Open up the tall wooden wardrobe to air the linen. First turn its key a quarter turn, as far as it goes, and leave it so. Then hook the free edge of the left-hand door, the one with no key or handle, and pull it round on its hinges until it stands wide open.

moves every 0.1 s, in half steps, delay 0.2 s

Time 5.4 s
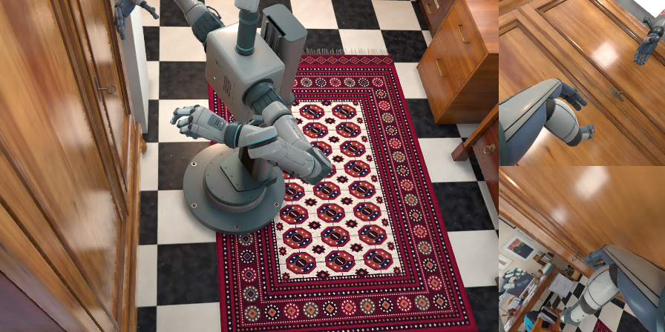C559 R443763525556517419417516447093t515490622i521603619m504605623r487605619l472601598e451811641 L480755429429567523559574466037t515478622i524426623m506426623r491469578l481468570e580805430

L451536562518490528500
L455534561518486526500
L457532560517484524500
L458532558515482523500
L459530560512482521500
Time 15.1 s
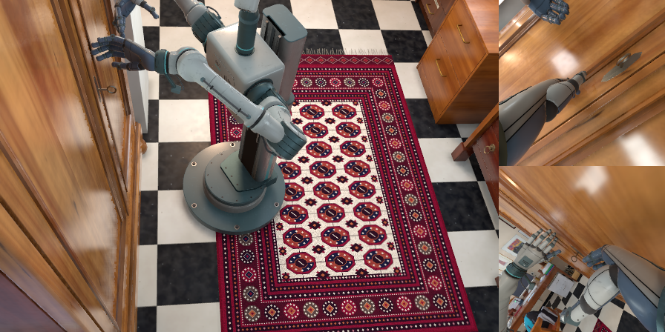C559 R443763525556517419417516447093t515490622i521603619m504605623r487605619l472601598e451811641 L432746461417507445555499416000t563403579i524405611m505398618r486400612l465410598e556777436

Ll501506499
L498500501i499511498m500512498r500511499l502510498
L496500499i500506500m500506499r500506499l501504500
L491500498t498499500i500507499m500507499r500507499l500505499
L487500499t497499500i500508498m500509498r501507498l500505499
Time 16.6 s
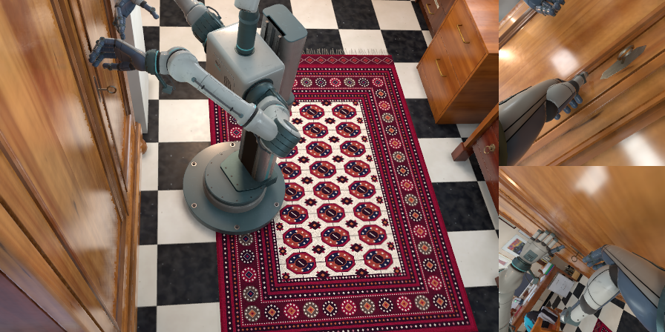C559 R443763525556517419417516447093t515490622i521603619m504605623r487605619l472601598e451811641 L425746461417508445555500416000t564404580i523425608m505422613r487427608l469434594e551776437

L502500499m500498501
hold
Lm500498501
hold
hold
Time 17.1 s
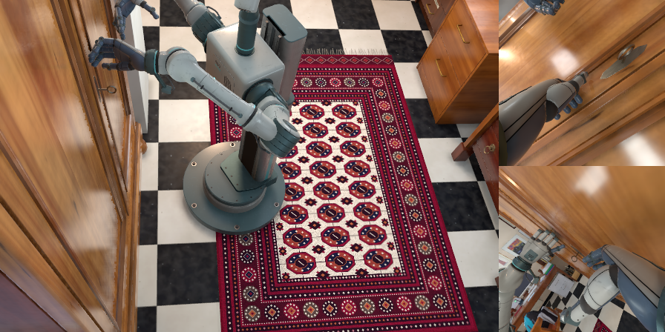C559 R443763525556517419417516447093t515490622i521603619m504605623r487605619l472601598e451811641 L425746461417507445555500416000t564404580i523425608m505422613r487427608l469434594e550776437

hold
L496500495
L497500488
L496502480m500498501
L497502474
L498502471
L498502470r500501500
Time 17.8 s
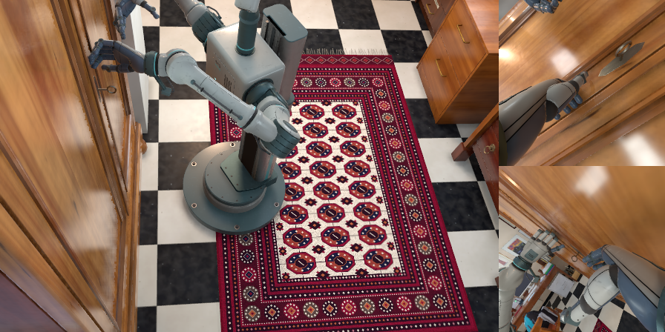C559 R444763525556517419417516447093t515490622i521603619m504605623r487605619l472601598e451811641 L425745458416507446554500416000t564404580i523425608m505422613r487426608l469434594e551777436

L496502464r500503500
L495502460
L493504460m499503501r499506500
Lm499506501r499509500
Lm499508500r499511499
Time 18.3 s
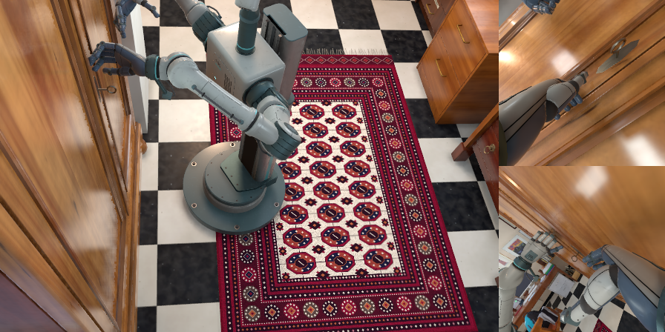C559 R444763526556517419417516447093t515490622i521603619m504605623r487605619l472601598e451811641 L426745456415506447553498415000t564404580i523425608m505416614r488420609l469434594e551779435

Lm500509500r500512499
Lm500510499r500513499
L494504464m500510499r500514498
L496504466m500511499r500514498
L501504466m500511498r500515497
L507502467m500512498r500515497
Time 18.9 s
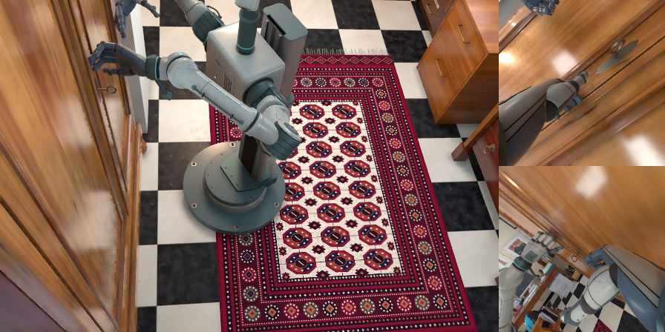C559 R443763527556517419417516447093t515490622i521603619m504605623r487605619l472601598e451811641 L426745457415506447553497415000t564404580i523425608m505417615r487422609l469434594e552779435

L513502465m500512497r501516496
L517502466m500513497r501517495
L524502466m500514497r501518495
L529502469m500514496r501518494
L533502470m500515496r501519494
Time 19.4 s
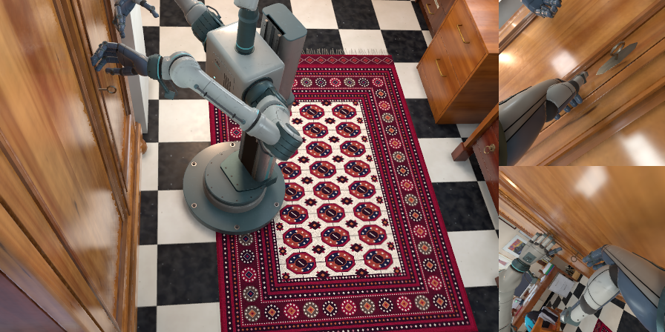C559 R443763527556517419417516447093t515490622i521603619m504605623r487605619l472601598e451811641 L429745457415506447553497415000t564404580i523425608m504418615r487423610l469434594e554779435

L537502471r501518494
L542502471m501512496r501517494
L544502471
L542504471
L538504473m500507498
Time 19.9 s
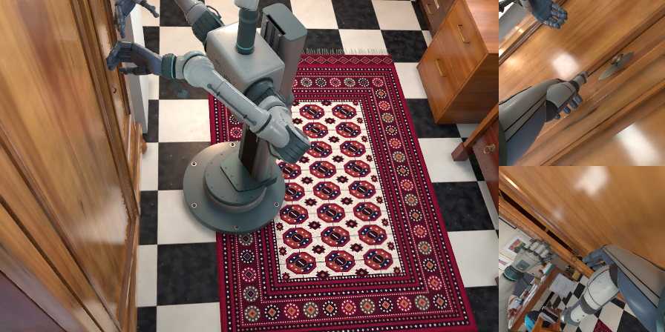C559 R443763527556517419417516447093t515490622i521603619m504605623r487605619l472601598e451811641 L439745458416506447553497415000t564404580i523425608m505425613r487429608l469434594e562783433

L530504475r501511497
L524504476m500504499
L517504479m500502500r501508498
L511504480m499500501r500507499
Lm499499501r500506499
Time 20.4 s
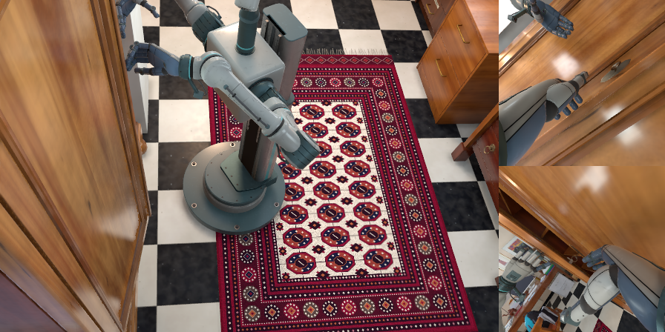C559 R443763526556517419417516447093t515490622i521603619m504605623r487605619l472601598e451811641 L449745459416506446554498416000t564404580i523425608m505428611r488432606l469434594e567786433

Lm499498501r500505500
Lm500497501r501504500
Lm500497501
Lm500498501r501504499
L498504492m500498500
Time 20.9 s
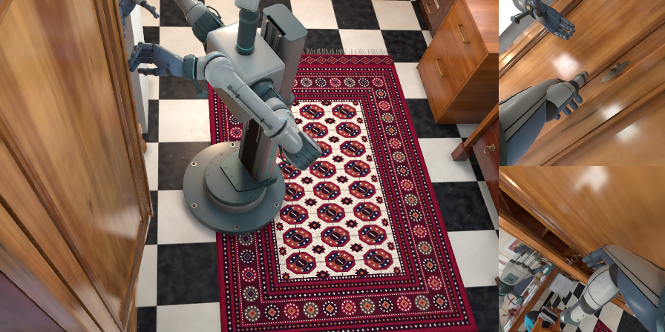C559 R443763526556517419417516447093t515490622i521603619m504605623r487605619l472601598e451811641 L450745458416506446554498416000t564404580i523425608m504425613r487430608l469434594e568786433

L497504503r500505498
L485502519501494498500
L469500530501488496500r500502499
L452498528498484494500r500497501
L440496515498482492500r500494501
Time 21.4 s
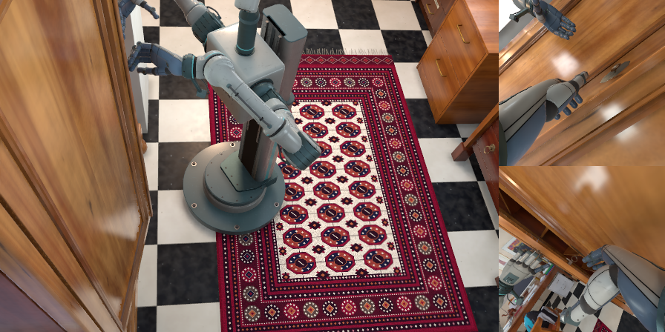C559 R443763525556517419417516447093t515490622i521603619m504605623r487605619l472601598e451811640 L448746460418508443557499418000t564404580i523425608m504422613r488433607l469434594e565781435

L447498488498484492500
L465500464496486495500
L489500455497490497500
L508498456499494498500
L527498471500496500500
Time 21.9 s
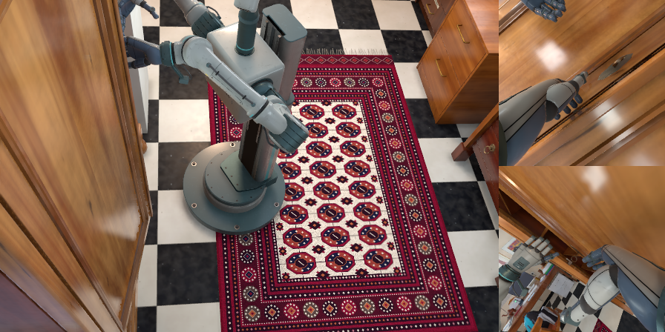C559 R443764525556517419417516447093t515490622i521603619m504605623r487605619l472601598e451811641 L435745458428511432568493427000t564404580i523425608m504422613r488427608l469434594e556773439

L542500488e536510496
L557500496498498501500e545516496
L569500495499496502500
L581500491499496504500
L588500487499496502500l500501499
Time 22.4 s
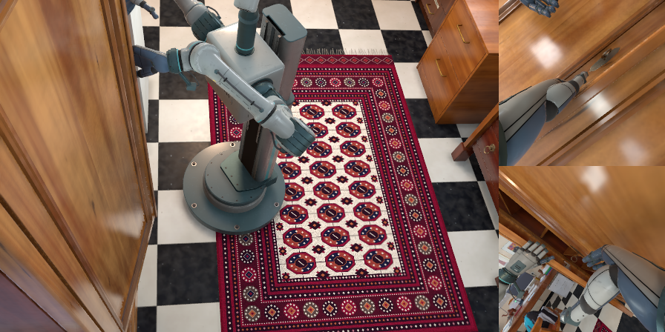C559 R443764525556517419417516447093t515490622i521603619m504605623r487605619l472601598e451811641 L446745453430511429570492429000t564404580i523425608m504422613r488427608l469434595e566778437

L597500483499494502500
L602500479499494504500
L606500472501494504500l500501500
L605500466501492504500
L600500463501492504500l500502500
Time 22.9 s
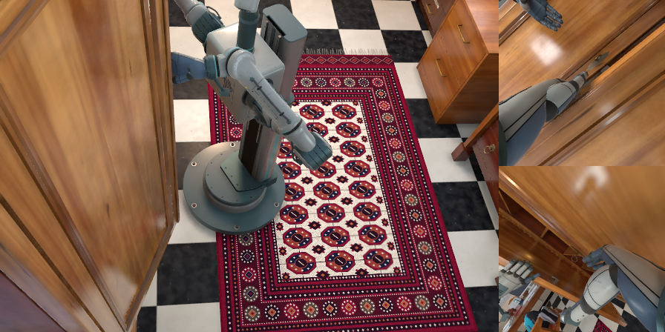C559 R443763525556517419417516447093t515490622i521603619m504605623r487605619l472601598e451811641 L472745448433507426574494433000t564404580i523425608m504422613r488427608l469434594e581794434

L599502459501492502500l500501500
L597502454501492502500l500499500
L596500450501492504500l500499500
L592500444504492505500
L591502441504492505500
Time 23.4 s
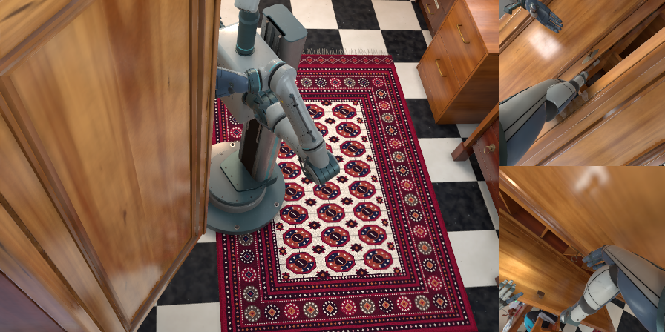C559 R443763525556517419417516447093t515490622i521603619m504605623r487605619l472601598e451811641 L499746437438505422578497438000t564404580i523425608m504422613r488427608l469434594e589812434

L588502435504492507500
L585502432504492507500l500501500
L582502429504490505500
L579502426504490505500l501502500
L574502423504490505500
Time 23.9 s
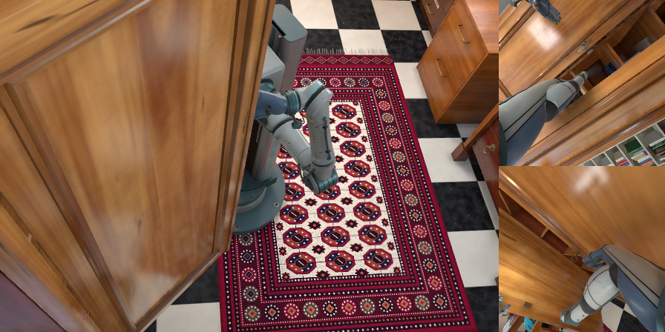C559 R443763525556517419417516447093t515490622i521603619m504605623r487605619l472601598e451811641 L524746419443503418582503443000t564404580i523425608m504422613r488427608l469434594e590825435

L571500419502488506500
L568500416501486504500
L565502413501484504500
L560502410501484504500
L555502409501482504500l499500500
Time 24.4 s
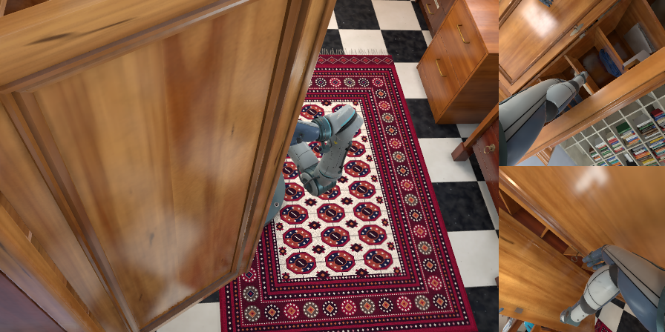C559 R443763525556517419417516447093t515490622i521603619m504605623r487605619l472601598e451811641 L544746397451502413587508452000t564404580i523425608m504422613r488427608l470435594e590828435

L550500407501482504500
L546500406499482504500
L540502405499480502500r499500501l500499500
L536502407499480502500
L529502411499482502500
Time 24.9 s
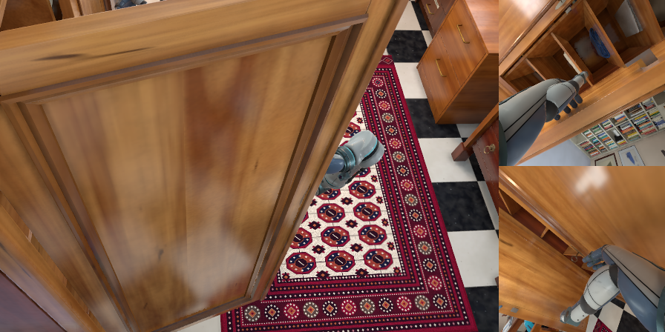C559 R443763525556517419417516447093t515490622i521603619m504605623r487605619l472601598e451811641 L558746372465501406593512466000t564404580i523425608m504422613r488427608l469435594e590825435

L524500416499484504500
L519500422499484504500
L513500430497486503500
L508500435496486501500
L506500442499488502500
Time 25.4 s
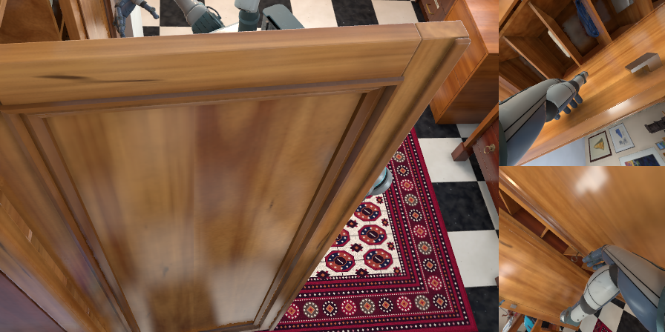C559 R443763525556517419417516447093t515490622i521603619m504605623r487605619l472601598e451811641 L566747348480500402597514480000t564404580i523425608m504422613r487427609l469434594e589818434

L505498451499490502500
L503500453496490501500
L504500462496490501500
L501500466499492502500
L499500475
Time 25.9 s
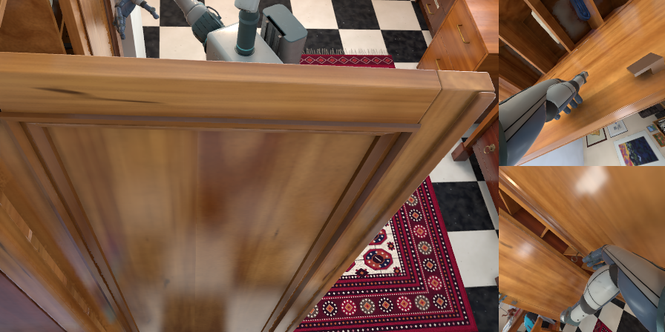C559 R443763525556517419417516447093t515490622i521603619m504605623r487605619l472601598e451811641 L568747333490497401598515490000t564404580i523425608m504422613r487427609l469434594e588811433

L499500482500496500500
L501500487
L500500492498498501500
L501500496
hold
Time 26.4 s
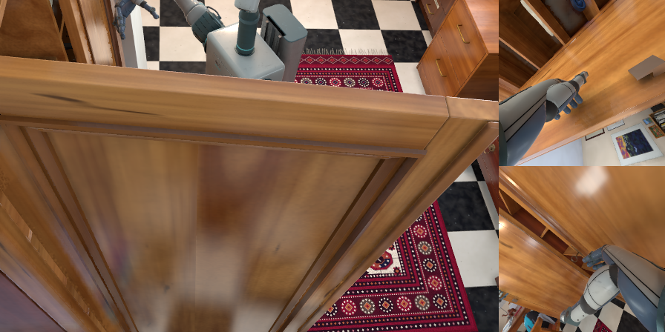C559 R443763525556517419417516447093t515490622i521603619m504605623r487605619l472601598e451811641 L568747328494497400599516494000t564404580i523425608m504422613r487427609l469434594e587808433

L500498500
hold
L499500502i501487502m500485503r500486502l498489502
L501502510
L504504520l499492501
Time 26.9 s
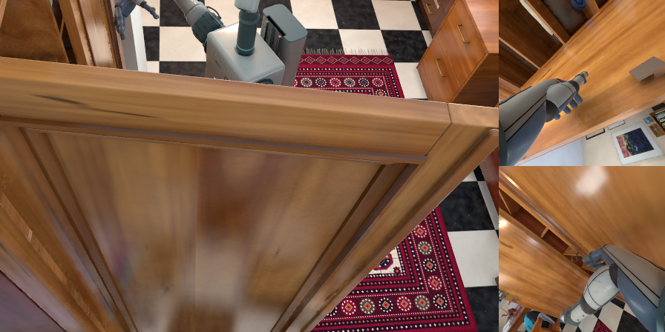C559 R443763525556517419417516447093t515490622i521603619m504605623r487605619l472601598e451811641 L568747327494496400598516494000t564404580i523424608m504422614r487426609l469434595e587808433

L508510541
L512512565i500499500
L515516583
L518518591
L515516583e510556514
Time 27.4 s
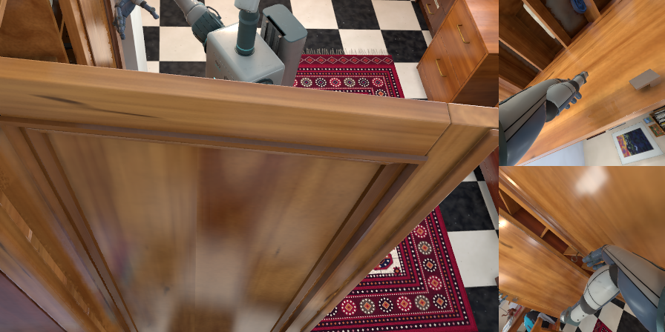C559 R443763525556517419417516447093t515490622i521603619m504605623r487605619l472601598e451811641 L570749339495496400599516494000t564404580i523412610m504407616r487413611l467424596e590822434

L512514571
L507510548
L506506529
L501504512
L499500504
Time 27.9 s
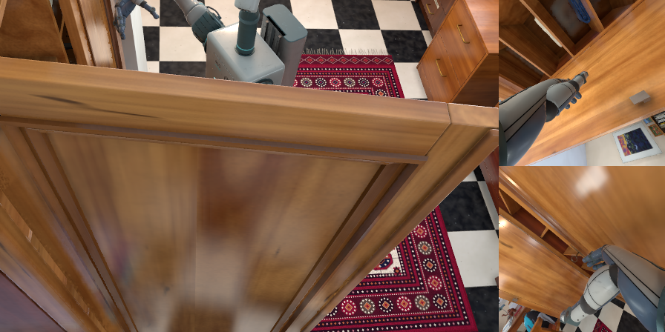C559 R443763525556517419417516447093t515490622i521603619m504605623r487605619l472601598e451811641 L574753357495496400599516494000t564404580i523412610m504407616r487413611l467424596e591833437

L500500500
hold
hold
hold
hold
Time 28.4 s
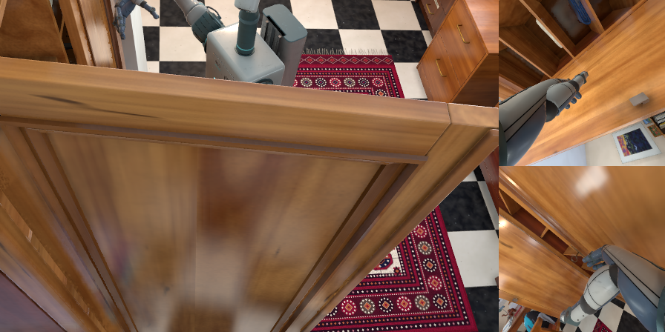C559 R443763525556517419417516447093t515490622i521603619m504605623r487605619l472601598e451811641 L574753358494496400599516494000t564404580i523412610m504407616r487413611l467424596e591833437

hold
hold
hold
hold
hold
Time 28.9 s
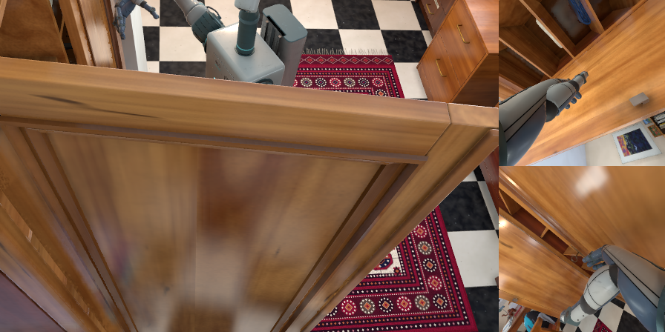C559 R443763525556517419417516447093t515490622i521603619m504605623r487605619l472601598e451811641 L574753358494496400599516494000t564404580i523412610m504407616r487413611l467424596e591833437

done
